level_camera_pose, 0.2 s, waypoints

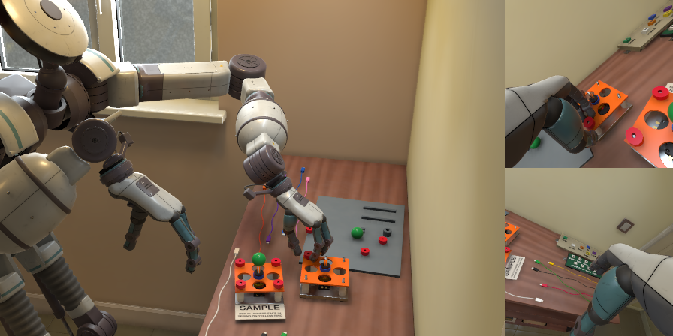R -170 741 1109, 0 100 0, 92 0 -40, 119, tips 21 -14 152, 30 130 154, 6 130 155. L 150 988 1483, 8 100 -5, -90 9 43, 27, tips 21 -34 153, 34 -82 154, 9 -82 154. Base. Camera 1059, 0 45 89, 100 -1 0
R457685527500600500592500460119t500500500i500500500m500500500 L537747621508600495410509543027t500500500i500500500m500500500 B500500500

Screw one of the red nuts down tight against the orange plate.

L537747620508600501400508495027i500501500m500501500
